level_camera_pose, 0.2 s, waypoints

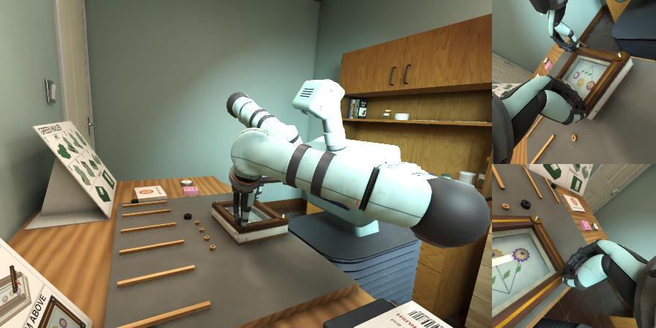R 33 233 722, 0 100 0, -75 0 67, 17, tips 13 25 104, 20 54 105, 5 54 105. L 2 233 525, 0 100 0, 27 0 -96, 15, tips 13 -25 105, 20 -53 105, 5 -53 106. Base. Camera 1131, 1 19 98, 100 -5 0
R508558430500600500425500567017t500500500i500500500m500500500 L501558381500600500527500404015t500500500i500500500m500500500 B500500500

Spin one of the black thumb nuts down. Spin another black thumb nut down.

R508558430500600500460500592001t500509498i499497499m499495499 L500558381500600500485500401000t501489497i499504499m500506497
